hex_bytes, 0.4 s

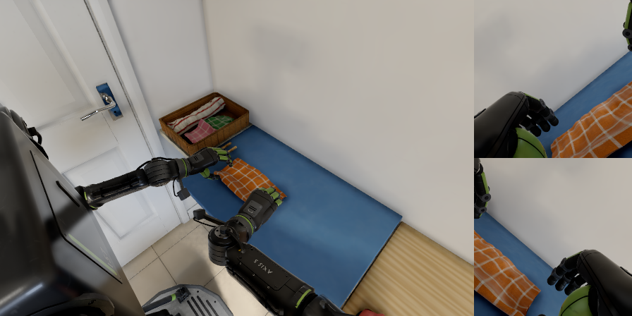R 50 595 377, 31 85 43, 49 -53 69, 42, tips 15 19 125, 21 76 126, 4 76 125, -12 76 121, -28 77 109. L -75 599 524, 46 83 31, -69 56 -46, 46, tips 15 -16 124, 21 -77 125, 4 -77 125, -13 -77 122, -27 -80 109. Base. Camera 669, -3 72 69, 100 4 0

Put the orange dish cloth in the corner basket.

58987A682A2F8956D19038008008008008008008008008008008008008008008009CC6587DC6418EA9D4840800800800800800800800800800800800800800800800800800800
